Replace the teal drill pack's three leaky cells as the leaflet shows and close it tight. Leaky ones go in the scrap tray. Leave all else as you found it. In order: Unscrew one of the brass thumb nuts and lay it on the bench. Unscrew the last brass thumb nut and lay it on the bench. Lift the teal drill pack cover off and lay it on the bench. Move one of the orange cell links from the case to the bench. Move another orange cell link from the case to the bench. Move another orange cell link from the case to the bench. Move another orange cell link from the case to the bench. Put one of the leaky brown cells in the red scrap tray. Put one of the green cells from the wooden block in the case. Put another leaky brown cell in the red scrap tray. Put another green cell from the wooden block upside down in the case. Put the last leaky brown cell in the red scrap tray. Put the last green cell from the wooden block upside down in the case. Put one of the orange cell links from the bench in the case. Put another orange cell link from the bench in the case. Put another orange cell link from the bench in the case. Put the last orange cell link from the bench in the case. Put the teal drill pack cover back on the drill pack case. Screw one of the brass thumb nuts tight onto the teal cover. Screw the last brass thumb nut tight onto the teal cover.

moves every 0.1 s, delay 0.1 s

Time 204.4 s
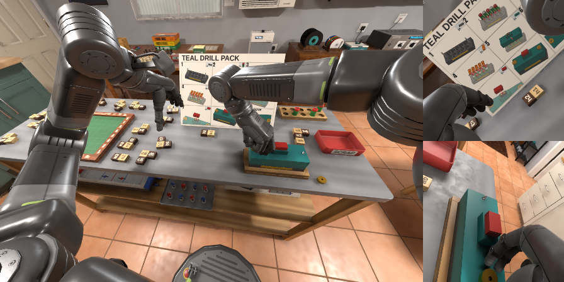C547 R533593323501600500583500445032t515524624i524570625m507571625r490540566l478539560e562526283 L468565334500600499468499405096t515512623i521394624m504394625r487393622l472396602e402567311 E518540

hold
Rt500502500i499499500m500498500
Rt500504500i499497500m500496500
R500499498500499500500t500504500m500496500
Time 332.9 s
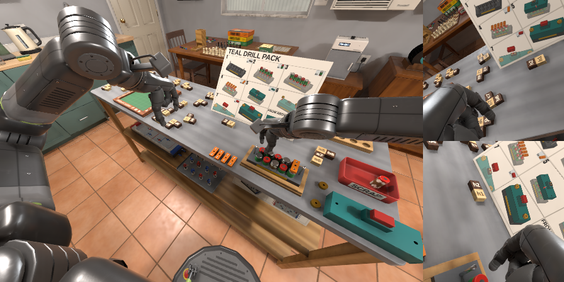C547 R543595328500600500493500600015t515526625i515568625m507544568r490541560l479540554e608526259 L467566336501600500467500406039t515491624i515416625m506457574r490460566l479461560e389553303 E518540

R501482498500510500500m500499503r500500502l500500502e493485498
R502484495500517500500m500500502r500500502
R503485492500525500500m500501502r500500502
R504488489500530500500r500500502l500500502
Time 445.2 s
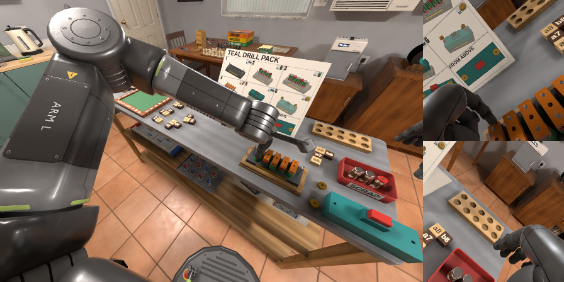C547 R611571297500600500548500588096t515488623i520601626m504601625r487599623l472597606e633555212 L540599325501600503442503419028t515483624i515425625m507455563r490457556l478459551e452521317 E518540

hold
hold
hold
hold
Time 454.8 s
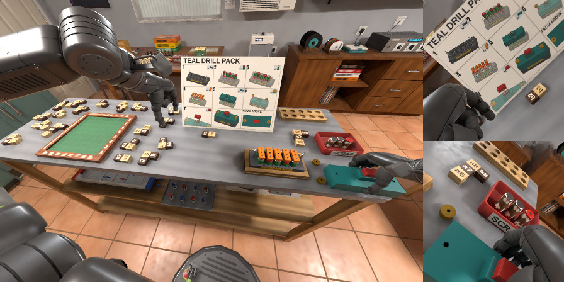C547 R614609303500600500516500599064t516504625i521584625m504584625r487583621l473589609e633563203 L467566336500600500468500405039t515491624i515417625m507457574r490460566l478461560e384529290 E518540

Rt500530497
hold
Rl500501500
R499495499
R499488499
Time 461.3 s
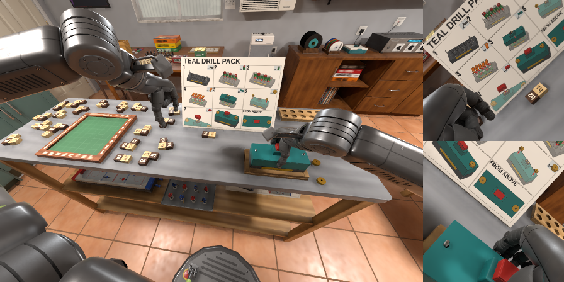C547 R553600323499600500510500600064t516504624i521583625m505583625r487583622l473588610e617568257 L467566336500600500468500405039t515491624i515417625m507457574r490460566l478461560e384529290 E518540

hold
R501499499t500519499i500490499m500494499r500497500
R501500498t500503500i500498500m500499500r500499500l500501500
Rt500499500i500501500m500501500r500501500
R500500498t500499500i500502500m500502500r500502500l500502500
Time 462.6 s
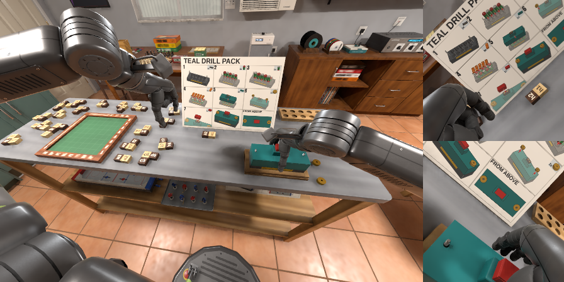C547 R553601322499600500510500600096t515490623i521601626m504601625r487601622l473599605e617569257 L467566336500600500468500405039t515491624i515417625m507457574r490460566l478461560e384529289 E518540

hold
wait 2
R500498499
R500497499
R500496499
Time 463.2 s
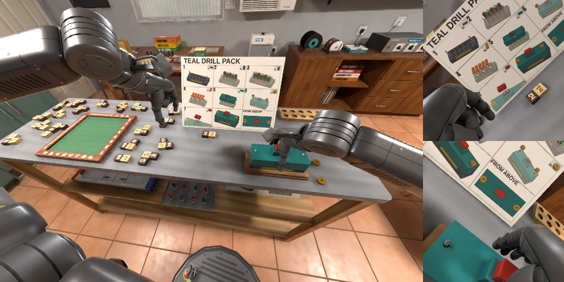C547 R553601323499600500510500600095t515492624i521602626m504601625r487602621l472600605e617569257 L467566336500600500468500405039t515491624i515417625m507457574r490460566l478461560e384529289 E518540

R501494498
R501489498
R501482498
R500476499
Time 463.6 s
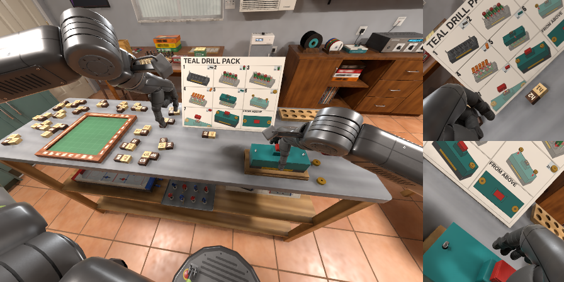C547 R553599322499600500510500600095t515492624i521602626m504601625r487602621l472600605e617568257 L467566336500600500468500405039t515491624i515416625m507457574r490460566l478461560e384529289 E518540

R500471499
R501468499
R504469497
R510472495
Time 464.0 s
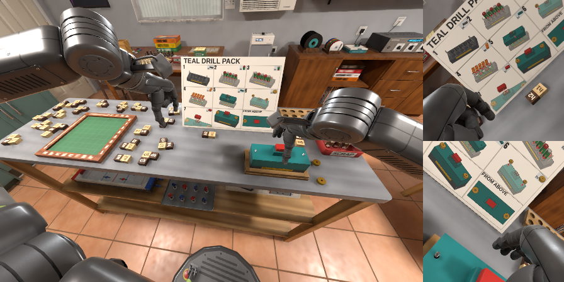C547 R553589322499600500510500600095t515492624i521602626m504601625r487602621l472600605e616563258 L467566336500600500468500405039t515491624i515417625m507457574r490460566l478461560e384529289 E518540

R518476491500499500500
R529482487500498500500
R536487483e522493467
R537493483500498500500e522498465
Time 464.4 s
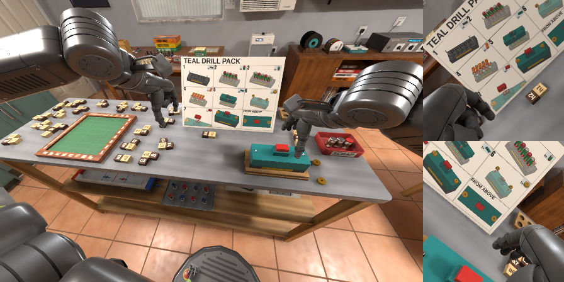C547 R558580320499600500509500600095t515492624i521602626m504601625r487602621l472600605e619559255 L467566336500600500468500405039t515491624i515417625m507457574r490460566l478461560e384529289 E518540

R532495485e518499468
R524499488
R516498492
hold
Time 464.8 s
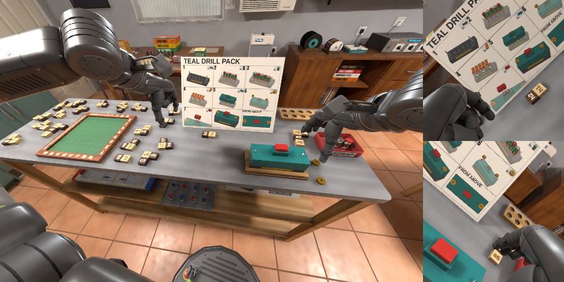C547 R571579315499600500507500600095t515492624i521602626m504601625r487602621l472600605e626559243 L467566336500600500468500405039t515491624i515417625m507457574r490460566l478461560e384529290 E518540

hold
R500499499
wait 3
Rt500499500i501502500m500502500r500485500l500498501
Rt500497499i502503499m501503500r501459490l502472504
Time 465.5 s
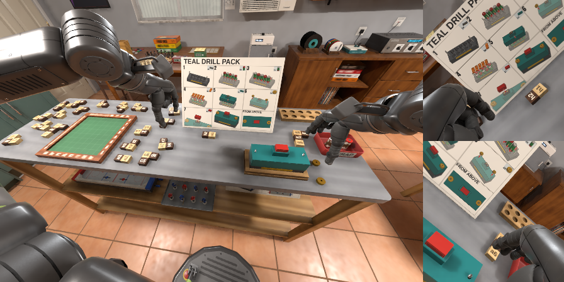C547 R572579314499600500507500600095t515492624i521602626m504601625r487602621l472600605e627559241 L467566336500600500468500405039t515491624i515417625m507457574r490460566l478461560e384529290 E518540

Rt500497499i502504499m502504500r502442462l506445488
Rt500497499i502504499m502503500r502457447l506445461
Rr502482458l504472455
Rr501498481l500495470
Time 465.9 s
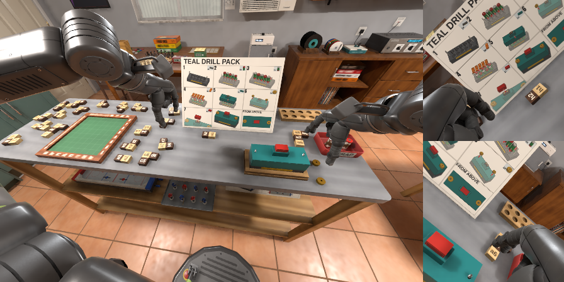C547 R572579314499600500507500600096t515488623i524605624m506606626r489540576l479539581e627559241 L467566336500600500468500405039t515491624i515417625m507457574r490460566l478461560e384529290 E518540

Rl501500490
Rl501500498
Rr500500499l501500498
Rl500501497
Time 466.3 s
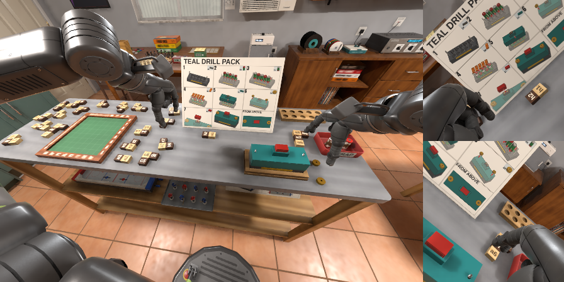C547 R572579314499600500507500600096t515488623i524605625m507606626r490540566l479539562e627559241 L467566336500600500468500405039t515491624i515417625m507457574r490460566l478461560e384529290 E518540

Rl500500498
Rl500500499
Rl500500499
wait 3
R505500496500499499500t500505502i500498501m500499500
R511502491t500512502i500493501m500494500
R519504485500498500500t500516501i500488501m500489500
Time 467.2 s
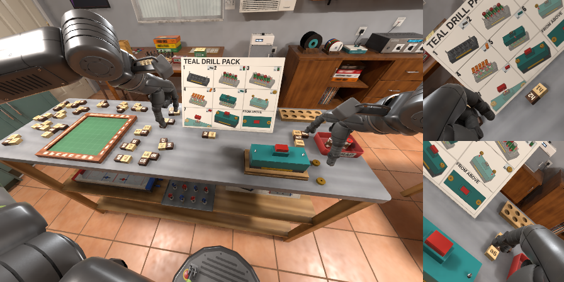C547 R573579313500600500506500600096t515490624i524604625m507605626r490540566l478539560e627559240 L467566336500600500468500405039t515491624i515416625m507457574r490460566l478461560e384529290 E518540

R524507481501498501500t500511500i500489500m500489500
R526513481501497500500t500506500i500490500m500489500
R524520482500496500500i500490500m500488500
R519529486500496500500t500502498i500489500m500488500
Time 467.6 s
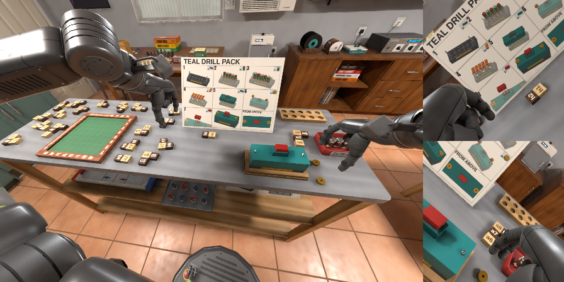C547 R582583307500600500503500600071t515504626i524589626m506591626r490540566l478539560e631561229 L467566336500600500468500405039t515491624i515417625m507457574r490460566l478461560e384529290 E518540

R513535489500496500500t500508500i500490500m500488500
R508536493500497500500t500510500i500490500m500488500
R504532497t500510500i500495500m500495500
R501525499500499500500t500509500i500496500m500496500
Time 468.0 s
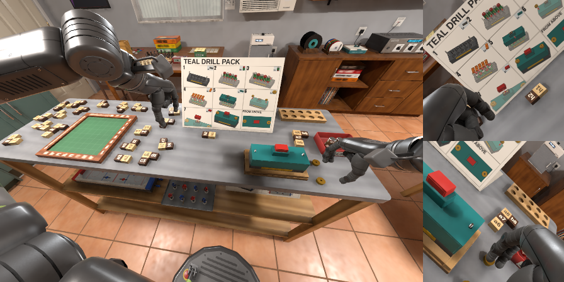C547 R587595303500600500498500600049t515512625i524576626m506575626r490540566l478539560e633564218 L467566336500600500468500405039t515491624i515417625m507457574r490460566l478461560e384529290 E518540

R500518499t500501499i500496499m500497499
R499509499t501509498i499492498m500492498r500500498l500500498
Rt500503500i500499500m500499500r500500501l501500500
Rt500509499i500498500m500497500r500501500l501500500
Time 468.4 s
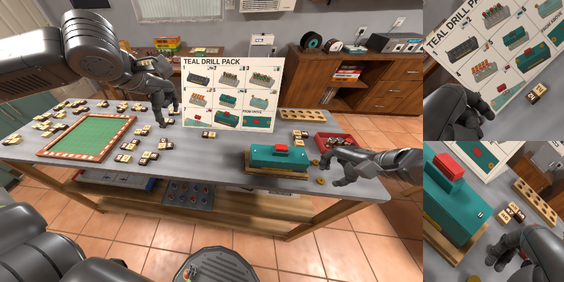C547 R587602303500600500498500600034t516520624i523569624m506570624r490540565l478539559e633567215 L467566336500600500468500405039t515491624i515417625m507457574r490460566l478461560e384529290 E518540

R500499500t499499501i501504501m500503501r500500501l500500501
hold
R500503500
R500509501t500499500i500501500
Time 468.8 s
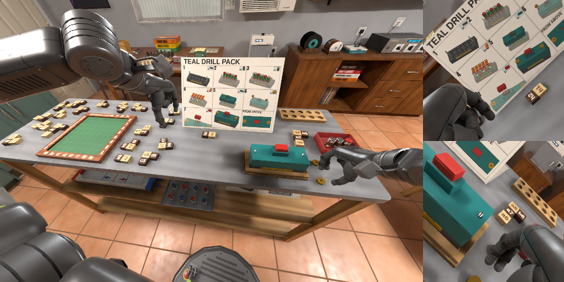C547 R587602303500600500498500600037t515521625i524573626m506572625r490540566l478539559e633567215 L467566336500600500468500405039t515491624i515417625m507457574r490460566l478461560e384529290 E518540

R501516501
R501521501
R501522500
R500520500
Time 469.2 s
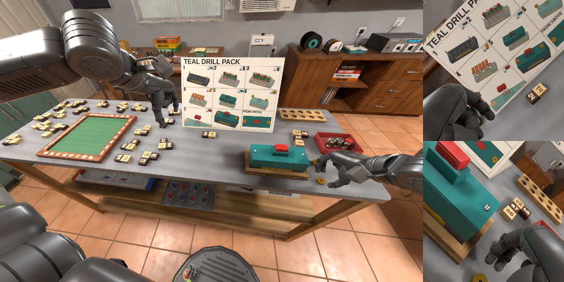C547 R587609304500600500498500600037t515521624i524573625m506572625r490540566l478539560e633569215 L467566336500600500468500405039t515491624i515417625m507457574r490460566l478461560e384529290 E518540

R500513499
R499506499
hold
hold
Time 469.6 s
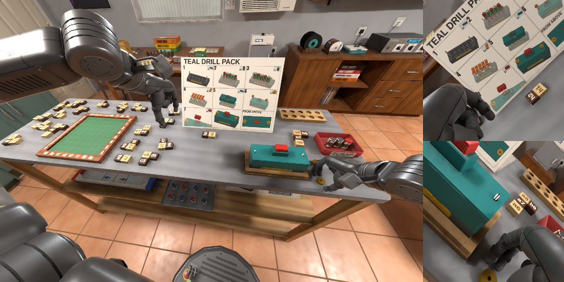C547 R587613304500600500498500600037t515521624i524573625m506572625r490540566l478539560e632570214 L467566336500600500468500405039t515491624i515417625m507457574r490460566l478461560e384529290 E518540

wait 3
R500499500
hold
hold
Rt500505500i500495500m500495500
hold
R499500500t500505500i500495500m500495500
Rt500504500i500494500m500495500
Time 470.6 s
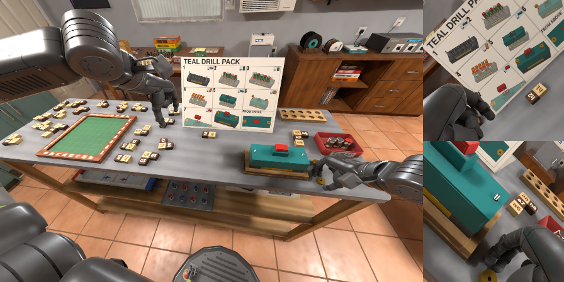C547 R587613304500600500498500600030t515524624i524569626m506569625r490540566l478539560e632570214 L467566336500600500468500405039t515491624i515417625m507457574r490460566l478461560e384529290 E518540

Rt500504500i500495500m500495500
Rt500505500i500494500m500495500
Rt500505500i500494500m500495500
Rt500505500i500494500m500495500
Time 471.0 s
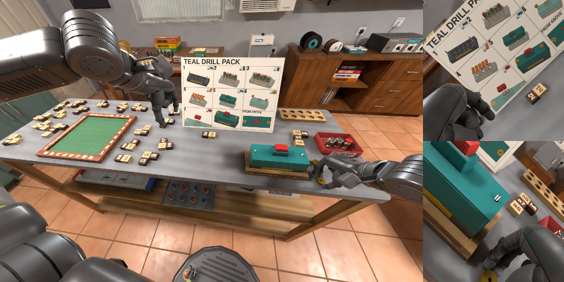C547 R587613304500600500498500600021t515528625i524563626m506563625r490540566l478539560e632570215 L467566336500600500468500405039t515491624i515417625m507457574r490460566l478461560e384529290 E518540

Rt500503499i499498499m500499499
Rt501509497i499496498m500497498r500500499l501500499
Rt501515495i498494497m500495497r500500497l501500497
Rt502518494i499492497m499493497
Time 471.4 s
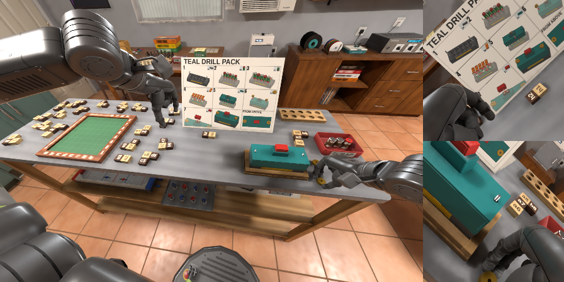C547 R587613304500600500498500600019t515528625i524561626m506561625r490540566l479539559e632570215 L467566336500600500468500405039t515491624i515417625m507457574r490460566l478461560e384529290 E518540

Rt502517495r500500497l501500497
R501498500t502516496r500500497l501500498e501496500
R500491499l500500498
R500483500t501515496r500500497l500500498
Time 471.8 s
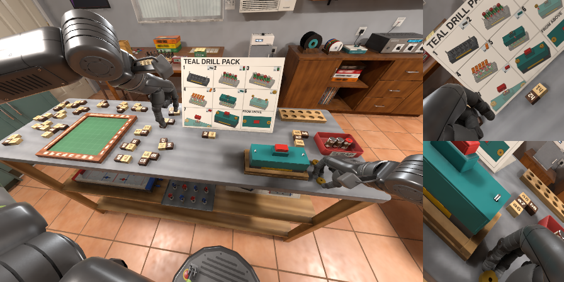C547 R587613304500600500498500600016t515530624i524561625m506561625r490540562l479539556e632570215 L467566336500600500468500405039t515491624i515417625m507457574r490460566l478461560e384529290 E518540

R500476500500498500500
R500476500500494500500r500501497l500501498
R499477500500487500500
R499478500500479500500
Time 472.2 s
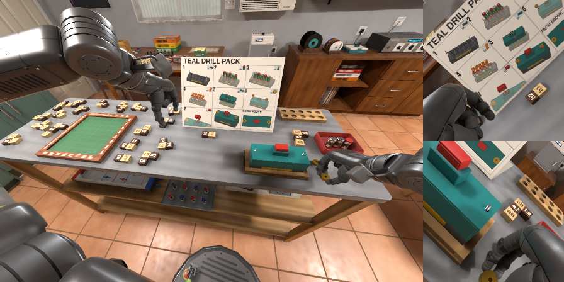C547 R587605304500600500493500600016t515530624i525561625m506561625r490540558l479540553e633567215 L467566336500600500468500405039t515491624i515417625m507457574r490460566l478461560e384529290 E518540

R499478501500471500500i498491498r499501499l500501498
R499477502500465500500
R497478502500461500500
R496478503500460500500r500501499l500501499
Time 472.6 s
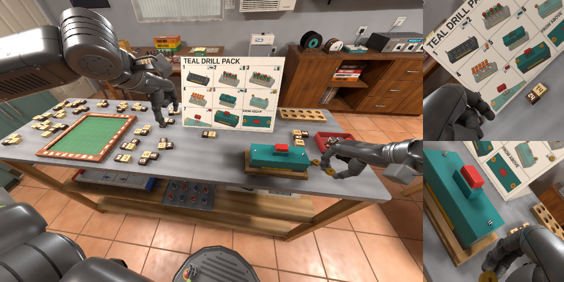C547 R586598304500600500462500593016t515530624i524561626m506561625r490541557l478541551e633565216 L467566336500600500468500405039t515491624i515417625m507457574r490460566l478461560e384529290 E518540

R495480504500460501500
R495481505500460501500e494499531
R494482505500460500500
R494483505501460500500
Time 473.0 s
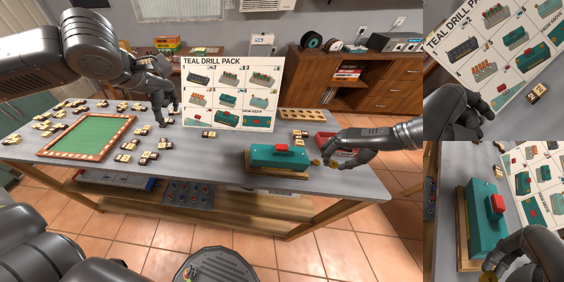C547 R585590306500600500421500562016t515530624i524561626m506561625r490542556l478542551e632566225 L467566336500600500468500405039t515491624i515417625m507457574r490460566l478461560e384529290 E518540

R493483506500460500500
R492484507500460500500
R491485508500460499500
R490486508500460499500e477489544
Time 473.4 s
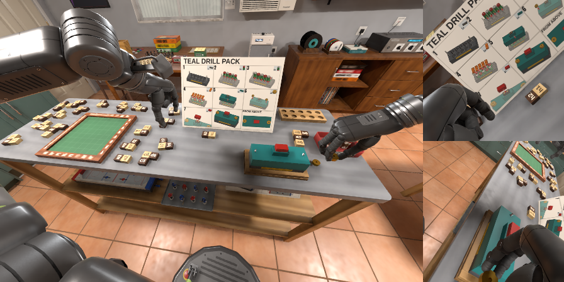C547 R583584308499600500401499514016t515530624i524561626m506561625r490542556l478542550e627565240 L467566336500600500468500405039t515491624i515417625m507457574r490460566l478461560e384529290 E518540

R489487509500460500500e476479542
R488488510500461500500e476470537
R487491512500461500500e473466535
R486494513500462499500e470462533
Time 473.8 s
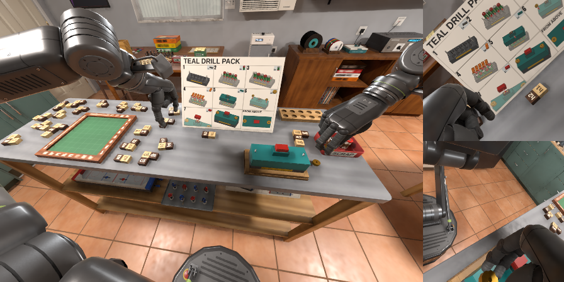C547 R579580312499600500407499463016t515530624i524561626m506561625r490542556l478542550e618558256 L467566336500600500468500405039t515491624i515417625m507457574r490460566l478461560e384529289 E518540

R485499513501463500500e469457528
R486504512501465500500e468456523
R491509509501471500500e472464517
R495512505500478500500e479480511
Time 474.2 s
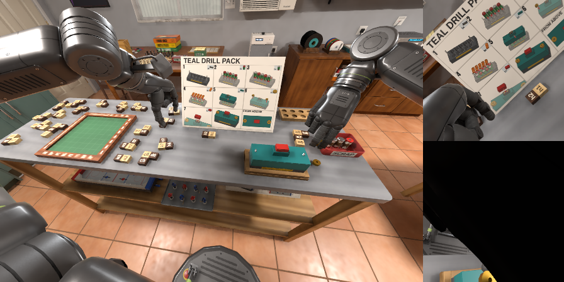C547 R573579317500600500435500424016t515530624i524561626m506561625r490542556l478542550e607543267 L467566336500600500468500405039t515491624i515416625m507457574r490460566l478461560e384529289 E518540

R499515501500487500500e489493507
R500516499
R501512499i498491496r500501499
hold
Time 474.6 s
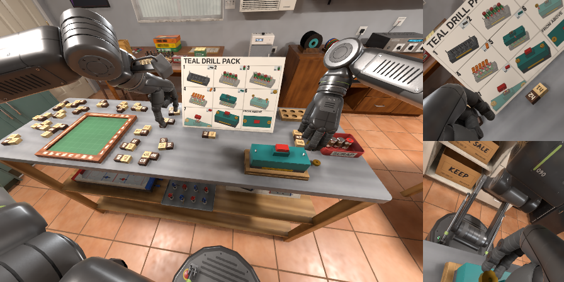C547 R572585319500600500452500412016t515530624i524561626m506561625r490542556l478542550e602538270 L467566336500600500468500405039t515491624i515417625m507457574r490460566l478461560e384529289 E518540

hold
hold
hold
hold
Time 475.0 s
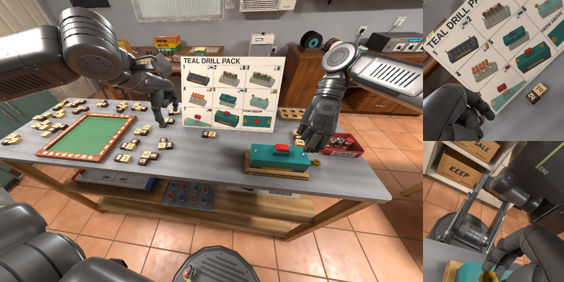C547 R572586319500600500452500412016t515530624i524561625m506561625r490543555l478542550e602539270 L467566336500600500468500405039t515491624i515417625m507457574r490460566l478461560e384529289 E518540

R501499498
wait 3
R501500499
R501501499
R501503498
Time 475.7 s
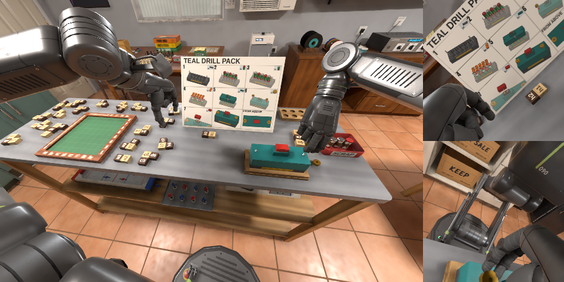C547 R572586318500600500452500412016t515530624i524561625m506561625r490543555l478542550e602539270 L467566336500600500468500405039t515491624i515417625m507457574r490460566l478461560e384529289 E518540

R501504498
R501504498
R500504499
R500504499
